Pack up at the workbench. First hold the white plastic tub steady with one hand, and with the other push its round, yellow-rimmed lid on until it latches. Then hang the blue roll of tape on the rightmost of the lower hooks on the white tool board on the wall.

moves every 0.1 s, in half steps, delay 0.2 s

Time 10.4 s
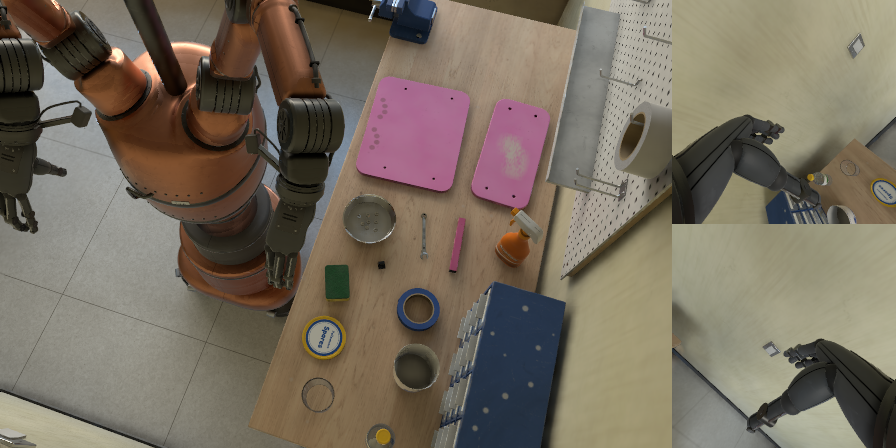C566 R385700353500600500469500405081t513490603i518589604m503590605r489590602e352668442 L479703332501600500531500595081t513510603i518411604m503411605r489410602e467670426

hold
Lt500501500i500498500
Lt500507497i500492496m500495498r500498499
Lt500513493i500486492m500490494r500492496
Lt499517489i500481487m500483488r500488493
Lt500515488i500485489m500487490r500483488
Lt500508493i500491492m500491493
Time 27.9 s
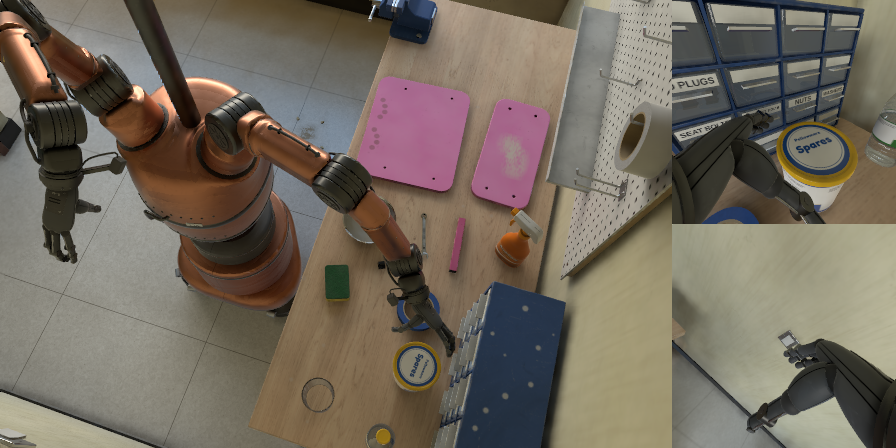C566 R385735353500600500469500405081t513490603i518589604m503590605r489590602e352703442 L546852326472566430409504541081t513531589i518390589m503389591r490389587e501762389

L497536496470492515500e523566515
L499536492468492515500
L496534488472494515500
L493532483478494512500
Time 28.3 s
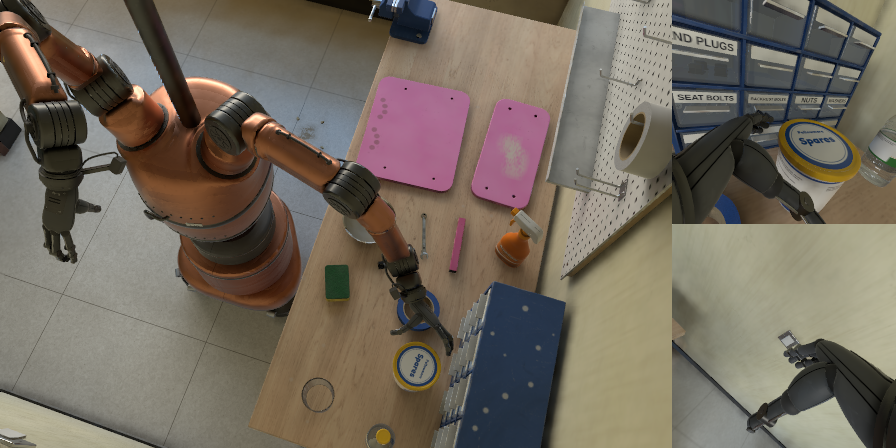C566 R385735353500600500469500405081t513490603i518589604m503590605r489590602e352703442 L546857325470547417407502536081t513531589i518390589m503389591r490389587e505772390

L492522475487496506500
L491516471494498503500
L491510469
L492510473
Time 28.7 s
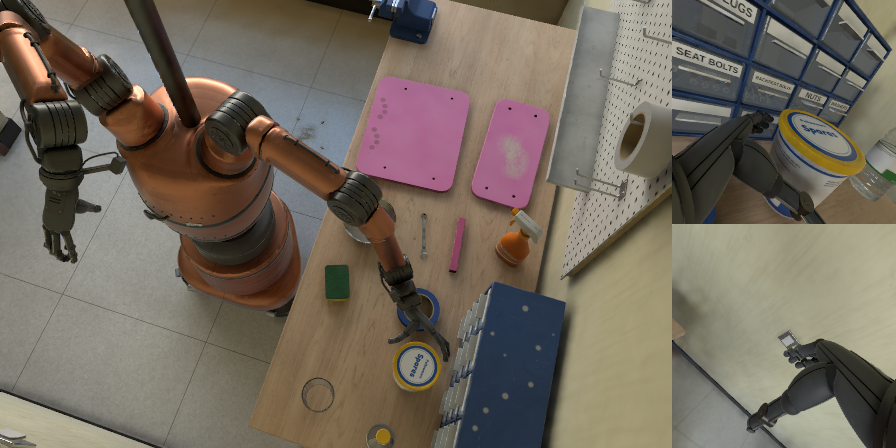C566 R385735353500600500469500405081t513490603i518589604m503590605r489590602e352703442 L545864321470530410405500532081t513531589i517390589m503389591r490389587e506786391

L494504485
L497500494
hold
hold
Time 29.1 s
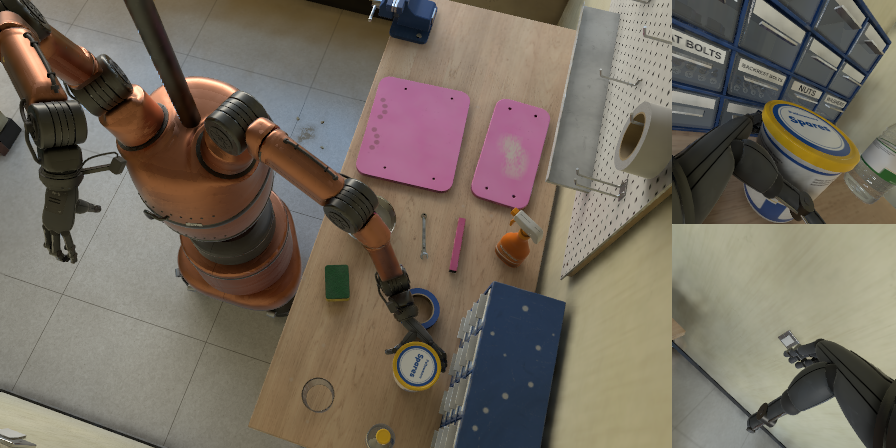C566 R385735353500600500469500405081t513490603i518589604m503590605r489590602e352703442 L543866315470529409405500532081t513531589i517390589m503389591r490389587e504789389

hold
Lt500494506i500512509m500512509r500512509
Lt500488509
L500500500i500513509m500513509r500512509
Lt500492505i500511507m500512507r500511507
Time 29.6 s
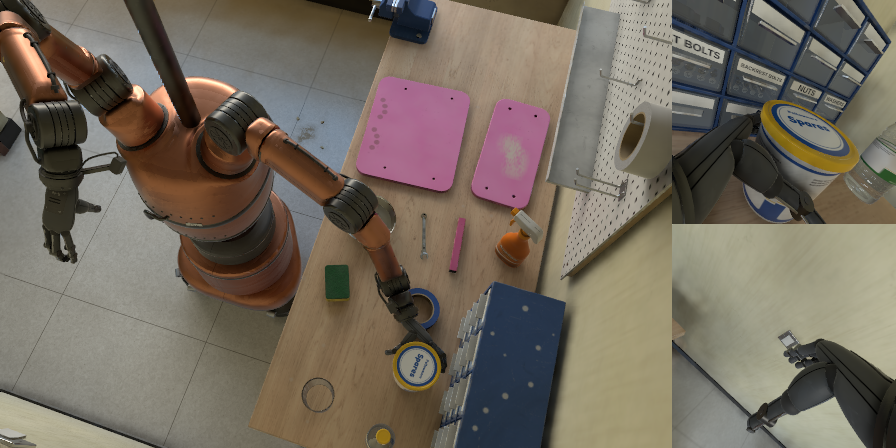C566 R385735353500600500469500405081t513490603i518589604m503590605r489590602e352703442 L543866315470530409405500532081t513530590i517392592m503391593r490391590e504789389

Lt500501500i500501500m500499499r500504503
Lt500503497i500501499m500497497
hold
Lt500496502i500505503m500504502r500504502
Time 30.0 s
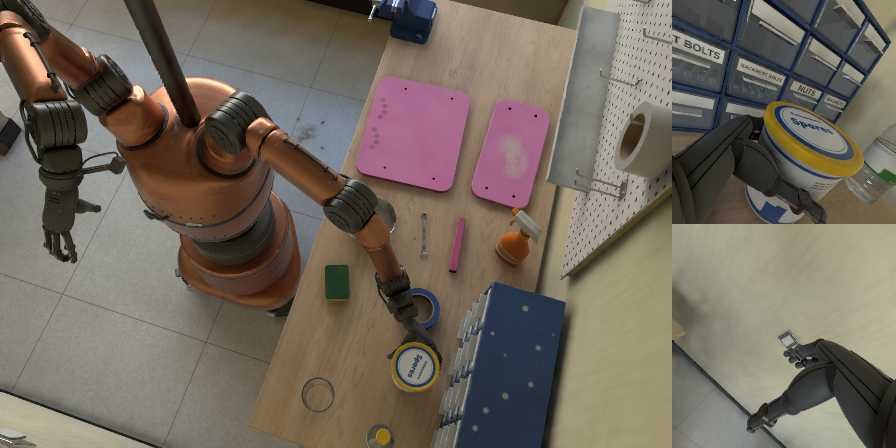C566 R385735353500600500469500405081t513490603i518589604m503590605r489590602e352703442 L543866315470530409405500532081t513523597i518402600m503404602r490405600e504789389

Lt500494504i500506504
Lt500493503i500506503
Lt500494502i500506502m500504502r500503501
Rt504502501i500502499 Lt500493503i500506503m500504502r500503501
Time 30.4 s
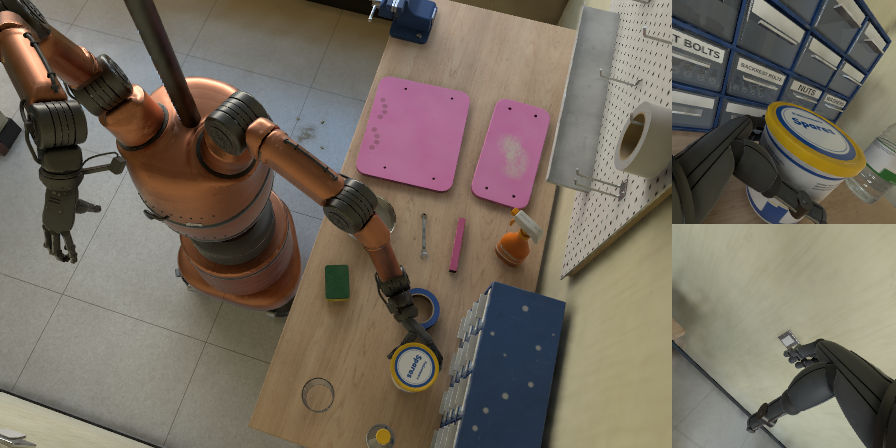C566 R385735353500600500469500405081t513490603i518589604m503590605r489590602e352703442 L543866315470530409405500532081t513520598i518406601m503405601r490408601e504789389

Rt528520501i501511495m500507499r500503499 Lt500494503i500506503m500504502
Rt548546491i503519490m500518495r499510496 Lt500494502i499508503m500504501r500503500
Rt545568474i504528480m500527490r497520490 Lt499494502i499509503m500504501r500502501
Rt513575461m500526487r497523486 Lr500502501
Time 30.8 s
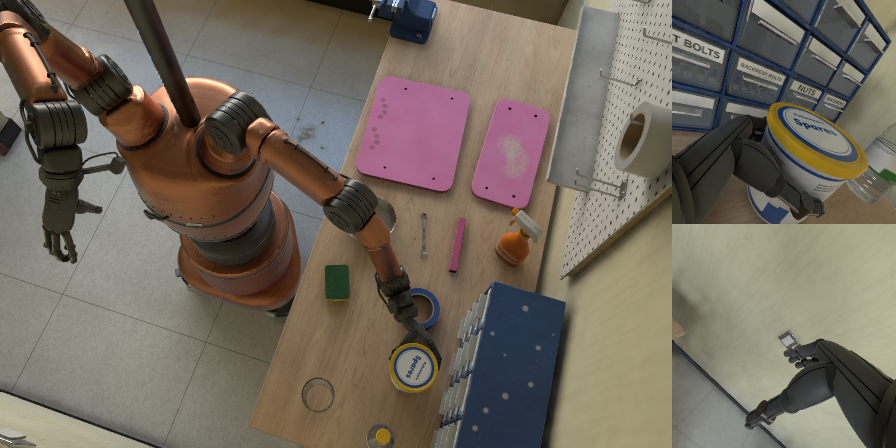C566 R385735353500600500469500405081t530500605i518594602m503594605r489592602e352703442 L543866315470530409405500532081t513517600i518407602m503408603r490410602e504789389

Rt487557467i502513488m500520486 Lm500503501r500503501
Rt481531482i501505495r498510492 Lr500502500
Rt490509496i500499501m500504497
Rt496496505i495481515m500483512r500495504
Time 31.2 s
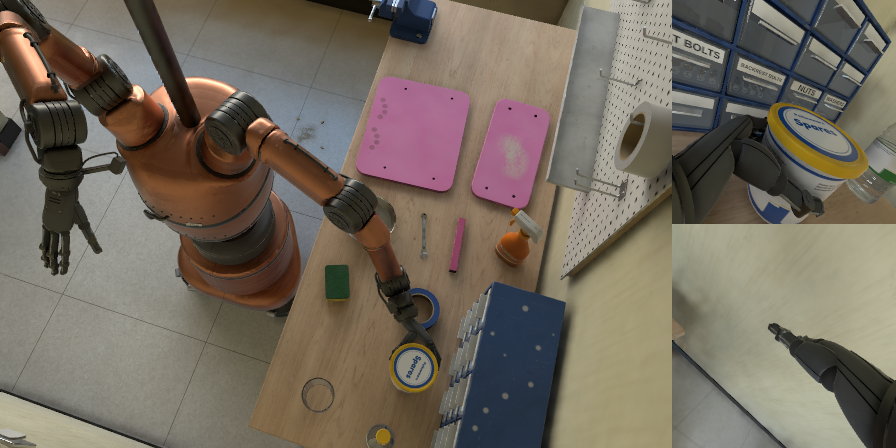C566 R385735353500600500469500405029t557580566i522618585m503625590r486616588e352703442 L543866315470530409405500532081t513516600i518408602m503409604r490411602e504789389

Rt494483510i492453524m500442516r502459516
Rt486472509i493434517m501417489r505425499
Rt476464501i498443506m502433464r505427467 Lt499496501r500503501
Rt476468495i501466498m501468463r504458455
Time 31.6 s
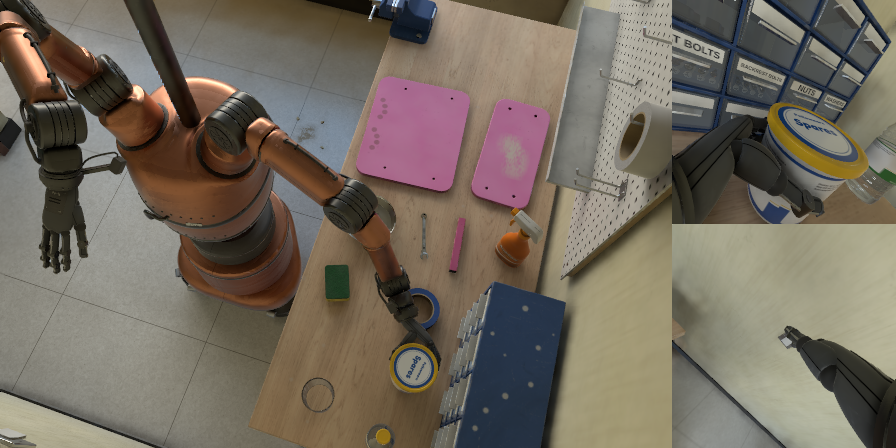C566 R385735353500600500469500405000t546575573i515588604m503587605r487592600e352703442 L543866315470530409405500532081t513516600i518408602m503409604r490411602e504789389

Rt484480494
Rt490489498i500496499m501498494
Rt495497497i500497499m500499495r500500497
R506506499500498500500t498498498i500497499 L500498500498508500500
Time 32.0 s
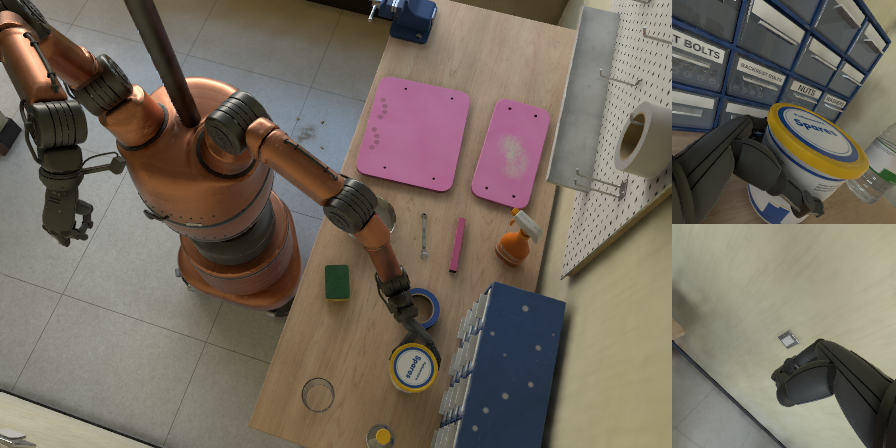C566 R385735353500600500469500405000t523541571i515544606m505537567r492534559e352703442 L543866315470530409405500532081t513517600i518408602m503409604r490412602e504789389

R518516499498492498500t499499498m500500498 L498498500498520500500
R538532496496484499500 L498500502500528500500
R556546495494476499500 L496498501500532500500
R570560493491472497500 L488498504500534500500
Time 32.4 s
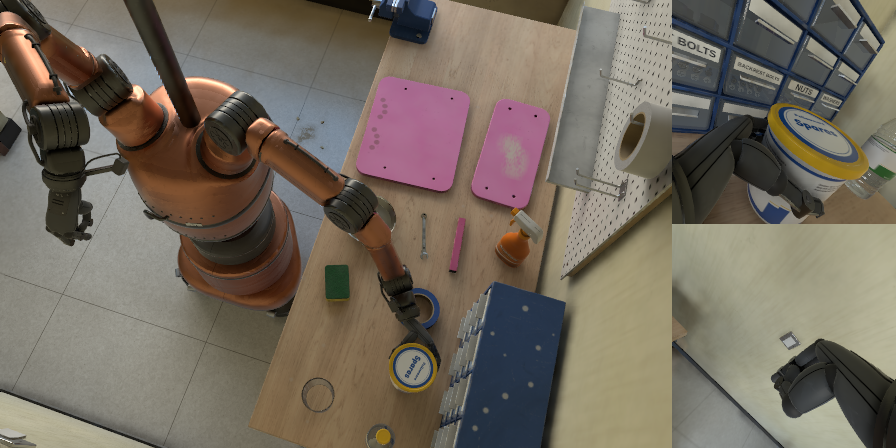C566 R387737353500600499471499404000t518538568i515541605m505536562r492534556e352703442 L542866315463529412408500538081t513517600i518408603m503409604r489412602e504791390

R575568490491468495500 L479498507500536500500
R578570492491466495500 L466500514500534500500
R580570491491466497500 L454500517500532498500
R580570491491466497500 L447498521500528500500
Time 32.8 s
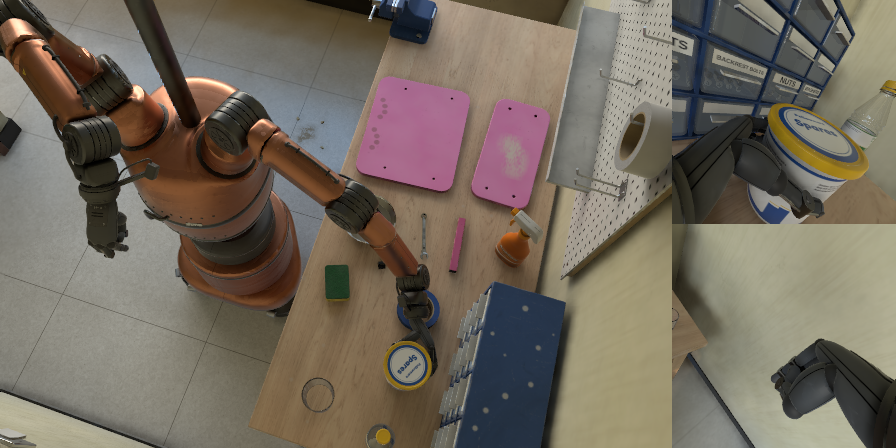C566 R403751351503600493495493400000t518537567i515541605m505536563r492534556e354704439 L538866317440529426422500563081t513517600i518408603m503409604r489412602e504798393

R579570489491466495500 L441498524500520500500
R579568489491466495500 L437500524500512500500
R578568492491468495500 L433498527500508500500
R578570492489468496500 L432498529
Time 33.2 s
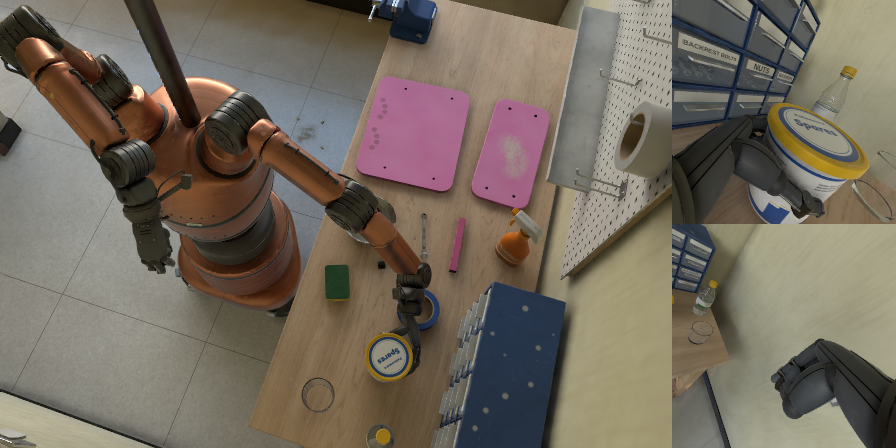C566 R419764348507599489517488402000t518537567i515541605m505536563r492534556e359706434 L528866321428529437434500575081t513517600i517408603m503409604r489412602e505795392

R580570491489466496500 L432498529498504500500
R580570491491466497500 L434500529e494476489
R577568490491466497500 L434500529500504500500
R577570488491466495500 L437498526
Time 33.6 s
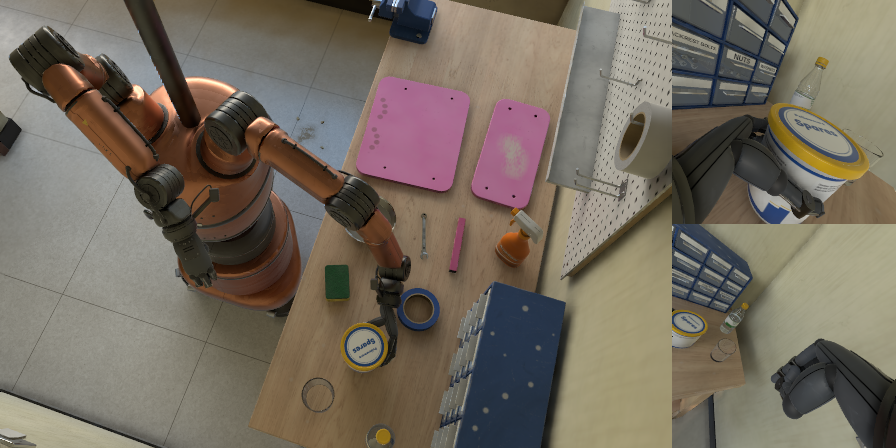C566 R436780346513598484540480411000t518537567i515541605m505536563r492534556e368711425 L513866328426529439437500577081t513517600i517408603m503409604r489412602e505786390

R579568489491466495500 L441498524t499496501i500506502
R580568491489468496500 L453500522500502500500
R577570488489470496500 L460500519
R573570488491472497500 L466500516
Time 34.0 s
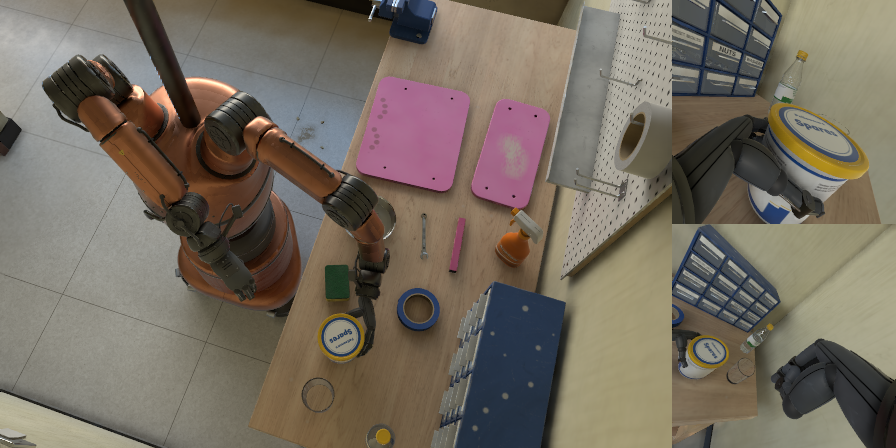C566 R456797343520596482563474427000t518537567i515541605m505536563r492534556e386723416 L498866334425529440438500578081t513517600i518408603m503409604r489412602e503782388

R563574488494478499500 L468500513
R555574487496484499500 L475498510
R551574488497488496500e547574480 L489498506
R545574489498492498500
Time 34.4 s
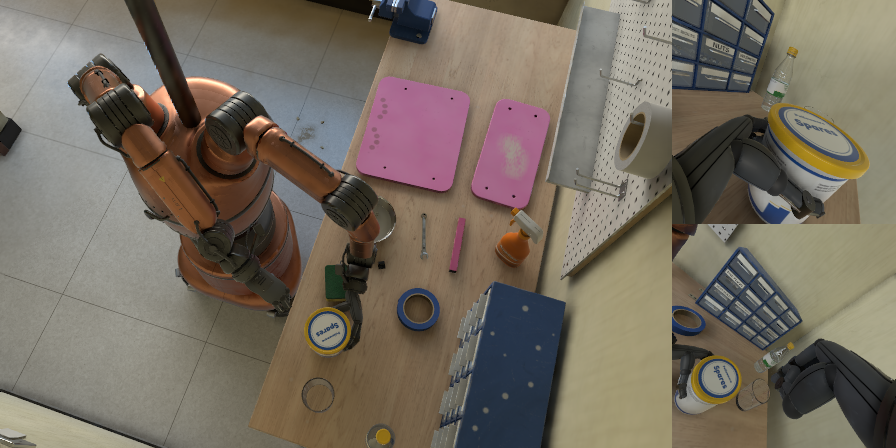C566 R471813341525595481575469442000t518537567i515541605m505536563r492534556e397738409 L491866337425529441438500579081t513517599i518408603m503409604r489412602e503781387

R541576489 L500500500
R535576488
R533576489
R529566489
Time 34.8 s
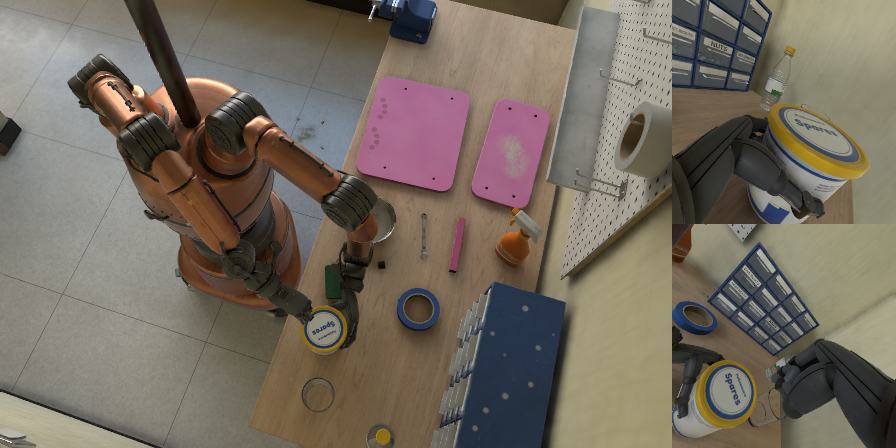C566 R481830339526595482578468446000t518537567i515541605m505536563r492534556e405755406 L490866338425529441438500579081t513517599i518408603m503409604r489412602e503781387

R523550492
R514528496
R506512497
hold
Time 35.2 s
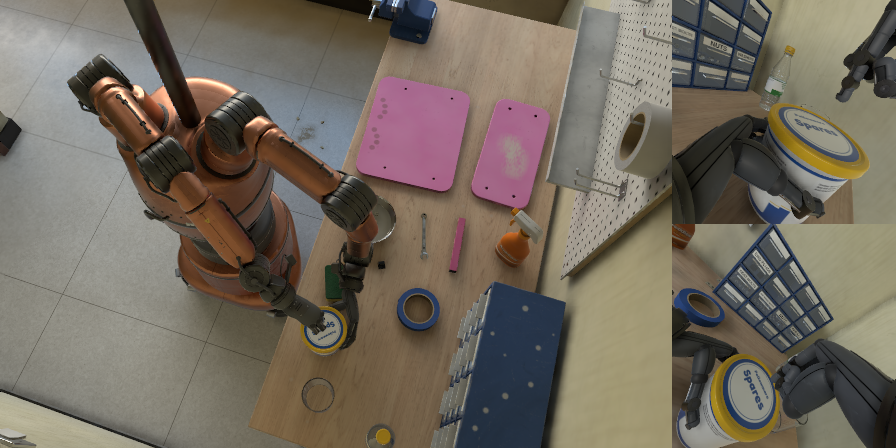C566 R486843337526595482578468446000t518537567i515541605m505536563r492534556e408768403 L490866338425529441438500579081t513517599i518408603m503409604r489412602e503781387

R500498500
hold
hold
hold
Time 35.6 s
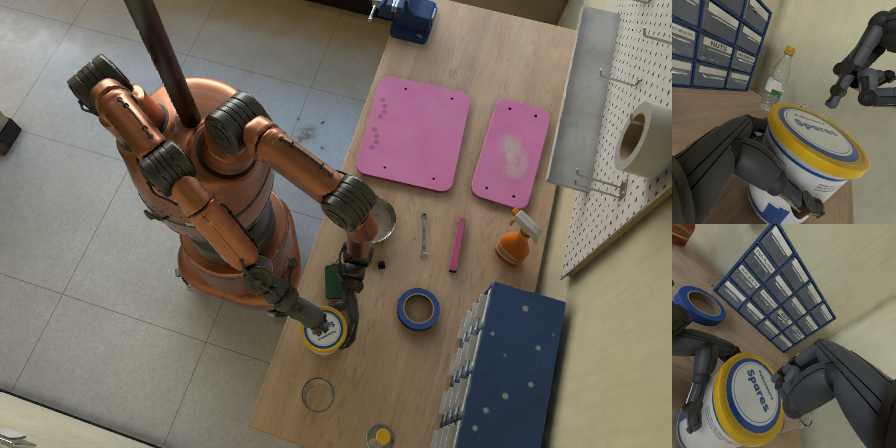C566 R487844336526595481578468446000t518537567i515541605m505536563r492534556e408769403 L490866338425529441438500579081t513517599i518408603m503409604r489412602e503781387

R498514500
R498528500
R498530500
R500522500
R500520500 Lt498496501i500505502
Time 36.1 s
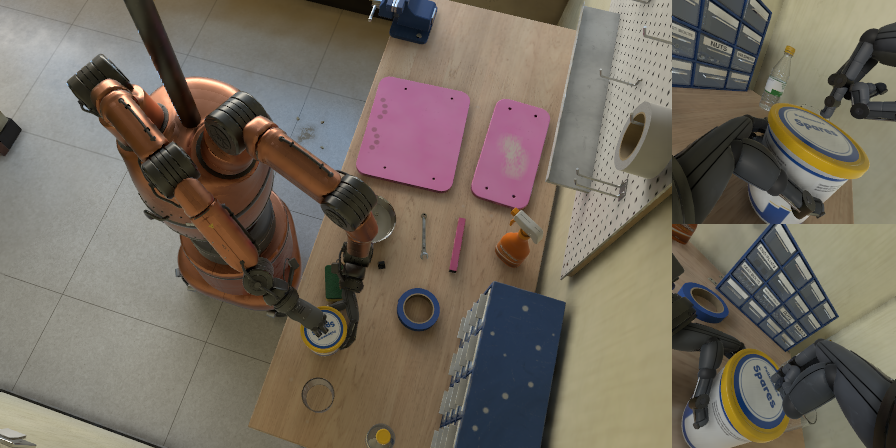C566 R486848336526595482578468446000t518537567i515541605m505536563r492534556e408771403 L490866338425529441438500579081t513517599i518408603m503409604r489412602e503781387

R500518500
R498522500i500499500
R496530503
R496538503i500501500
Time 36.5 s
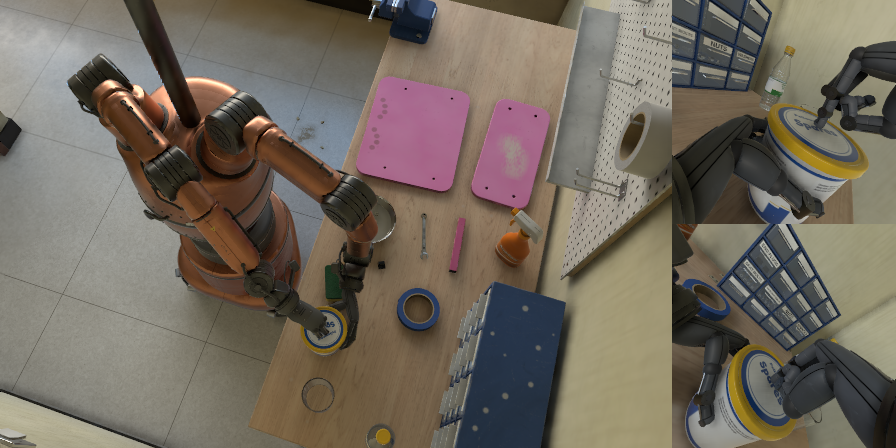C566 R487850336527594481577467446000t518537567i515539604m505536563r492534556e409775403 L490866338425529441438500579081t513517599i517407602m503409604r489412602e503781387

R496542503
R494542503
R495542505i499502501
hold
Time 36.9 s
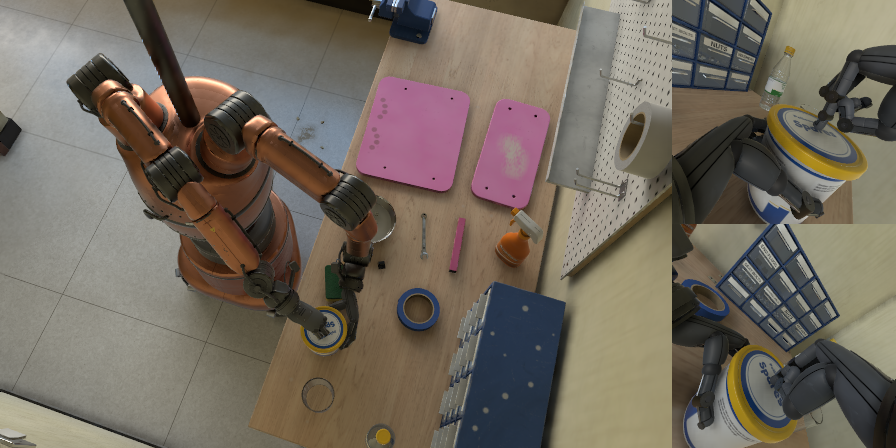C566 R487851336529594480577465446000t518537568i515537603m505536563r492534556e409776403 L490866338425529441438500579081t512517599i517407602m503409604r489412602e503781387

hold
Ri499504501
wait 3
R492526503
R490508504i499505502e505488505
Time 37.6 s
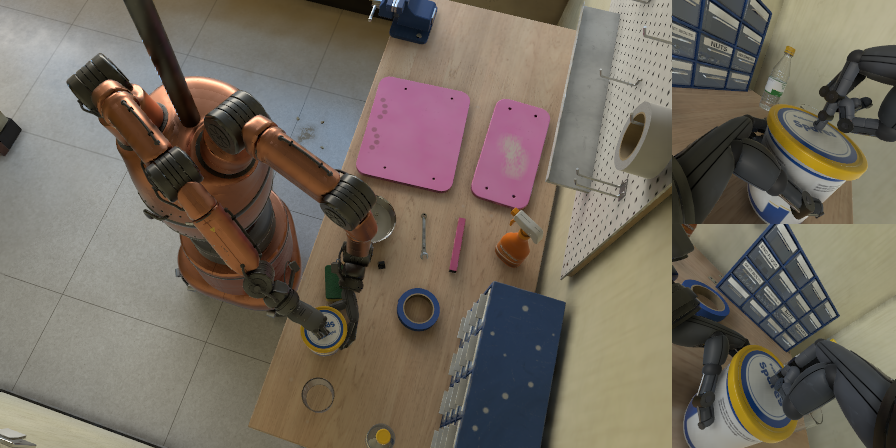C566 R487851336529594480577465446000t518537568i515537603m505536563r492534556e409776403 L490866338425529441438500579081t512517599i517407602m503409604r489411602e503781387

R488478502i499505501
R482444501i499505501
R468424503502504502500i500502500
R448428504505508503500i500501500 L500498502500498500500
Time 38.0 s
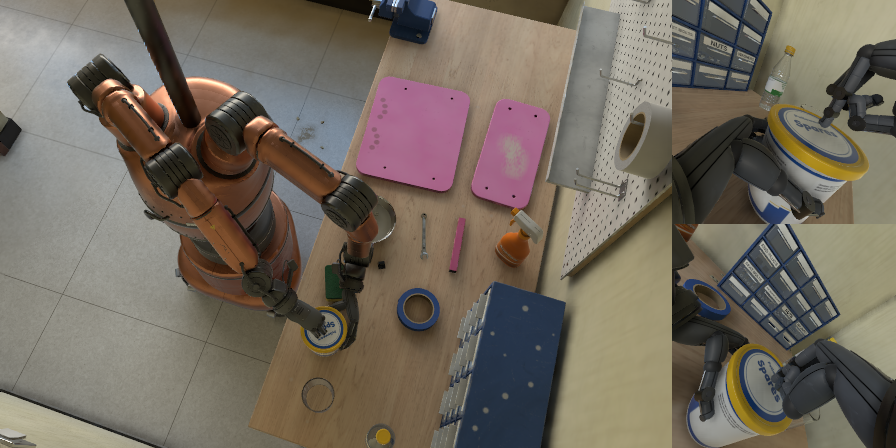C566 R485845336526595481578468446000t518537567i514541605m505536563r492534556e408768404 L490866338425529441438500579081t513517599i518408602m503409604r490412603e503781387

R426440504505510505500 L500500502500488500500
R412452504507512507500i500501501 L500500502500476500500
R406458505507516507500 L499498504500468500500
R403460503507516507500i500501500e462428518 L499498504500466500500
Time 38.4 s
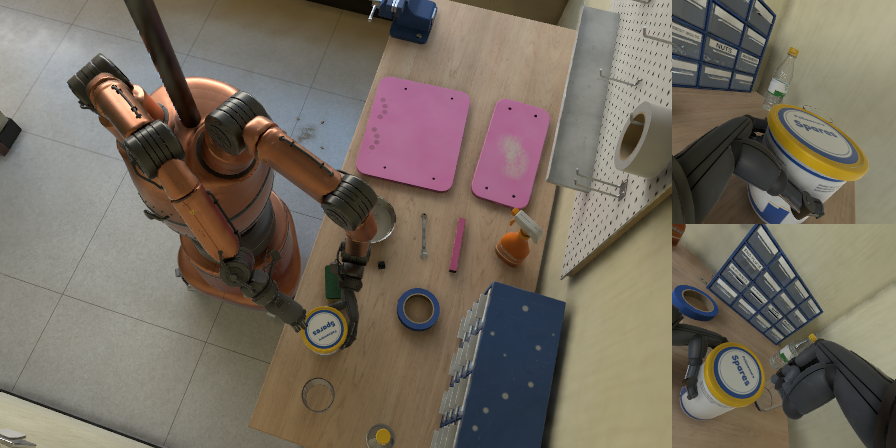C566 R473834337523596483575471440000t518537567i515539604m505536563r492534556e405753406 L490866338428529437434500575081t513517599i518408602m503409604r490412603e503781387

R406460505509514507500e451434512 L501500504500466500500
R403462503509514507500 L502500502500464500500
R403462503507516507500i500498500 L506500499500464500500
R405460503508516509500 L510500498500466500500
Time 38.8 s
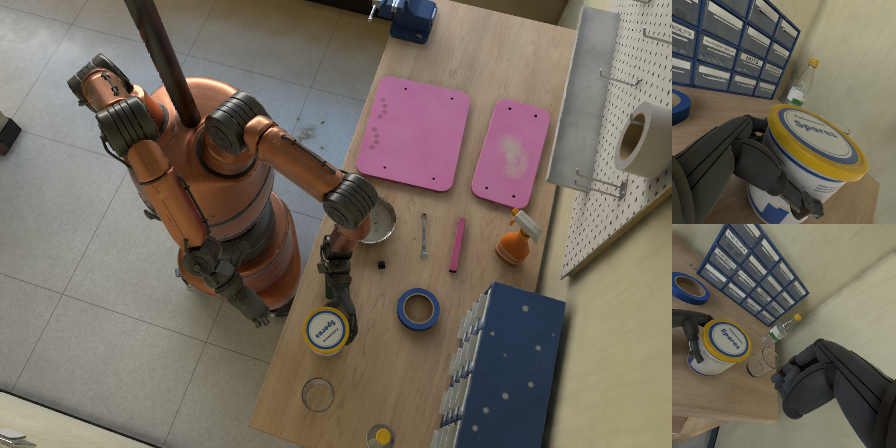C566 R452825338517598486569479431000t518537567i515540604m505536563r492534556e396737409 L491866338447529420417500556081t512517599i518408603m503409604r489412603e503781388

R406460505509514509500i500499500 L515500495500466500500
R406462505509514507500i500501500 L517500493500466500500
R403462503509514507500 L523500490500466500500t500496502e505512505
R405460503507514507500e367490493 L530500487500466500500e513512518
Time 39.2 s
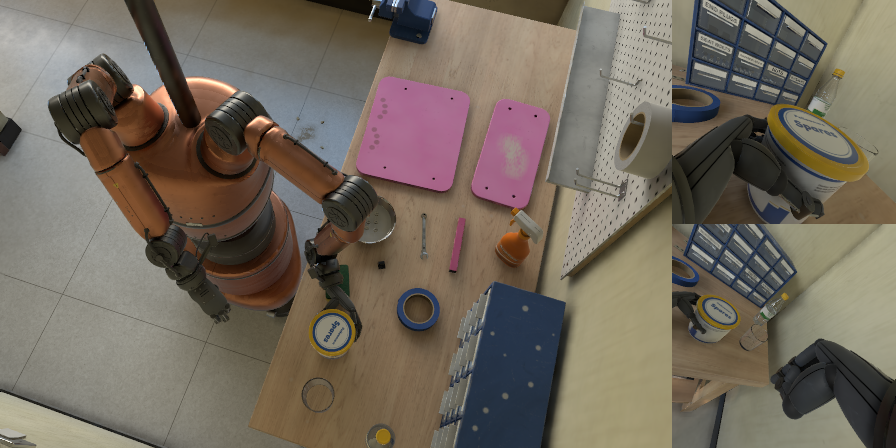C566 R428815339509599491560487421000t518537567i515539604m505536563r492534556e373724409 L495866336472529408404500529081t512517599i518408603m503409604r490412603e503783388

R405458503507514507500 L544498483500468500500e518512525
R410462504509514507500 L553498479500474500500e524516537
R414464506509514507500 L561498476500484500500e524512539
R420468505507512505500i500501501 L565500475500492500500e516502526
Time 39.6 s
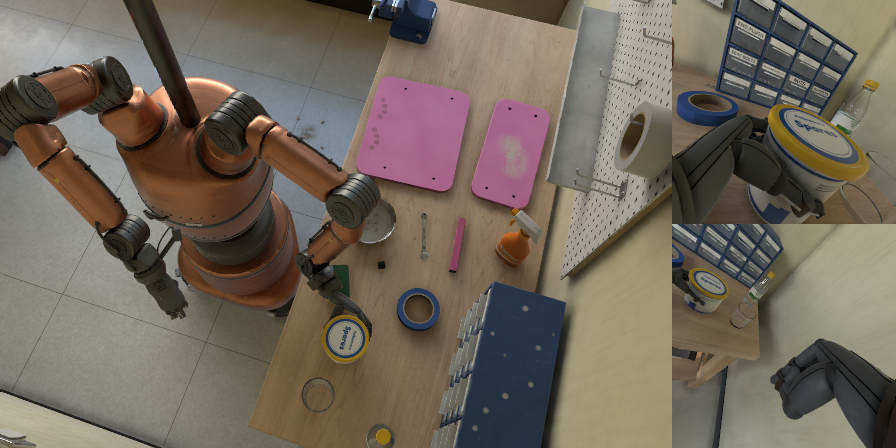C566 R410807339504600495553494415000t518537567i515538604m505536563r492534556e352722410 L503866333492529405400500508081t513517600i518408603m503409604r490412603e505785391

R439474502505510503500 L567498473500496500500e508494513
R460482500505506503500 L567498473500496500500e506498509
R480490499i499502501 L567500473500494500500e506502511
L565500473e506508511
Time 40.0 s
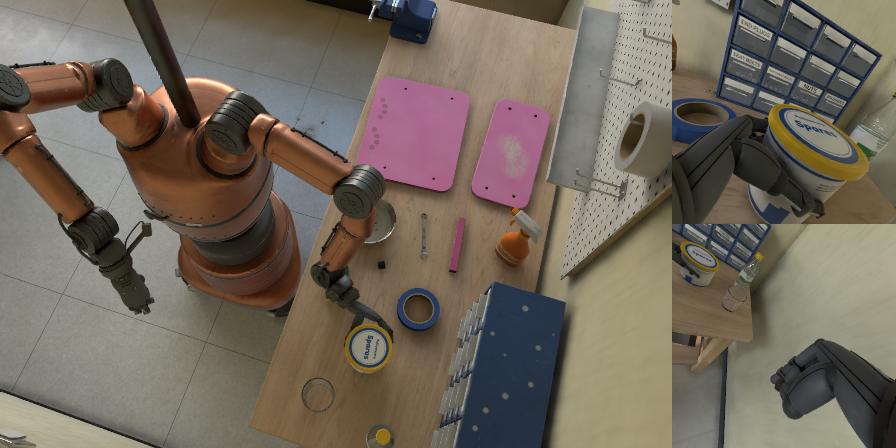C566 R394801340501600499546499411000t518537567i515539604m505536563r492534556e339720415 L517865327498529404400500502081t513517600i518408603m503409604r489412603e509786397

R500500500500502500500 L559498476500496500500e506508513
L552498482e503506508
L544498483500498500500e500506502
L536500484e500508502
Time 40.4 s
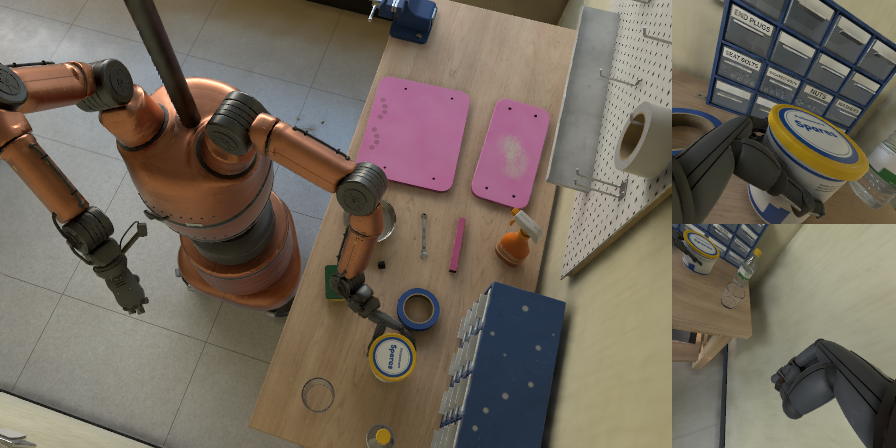C566 R393800340500600500545500411000t518537567i514540605m505536563r492534556e337720416 L531866322501529404400500499081t513517600i518408603m503409604r489412603e510788399

L532500487e500508502
L529498489e497504496
L517498495
hold
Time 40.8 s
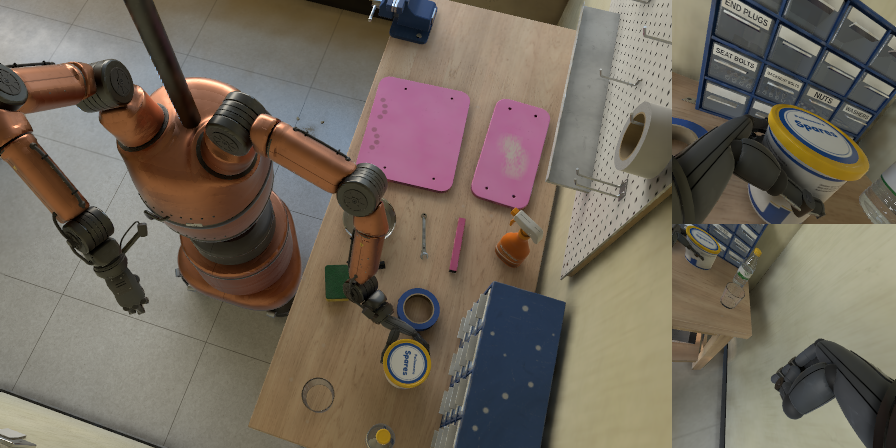C566 R393800340500600500545500410000t518537567i514540605m505536563r492534556e338720416 L539866318502529404400500498081t513517600i518408603m503409604r490412603e510790400

hold
hold
hold
hold
Lt497498501i500502501m500501501r500501500
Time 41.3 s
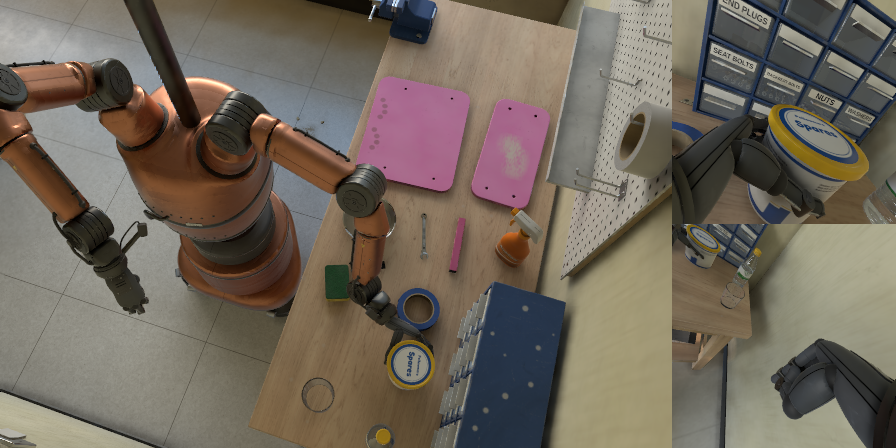C566 R393800340500600500545500410000t518537567i514540605m505536563r492534556e338720416 L540866318502529404400500498081t513517600i518408603m503409604r489412603e510790399

Lt499500500i500501500m500500501r500500501
Lt500502499i500498499m500498499r500498499
Lt500504498i500496498m500496497r500496498
Lt505506496i500492495m500491494r500491494
Lt502504496r500491495
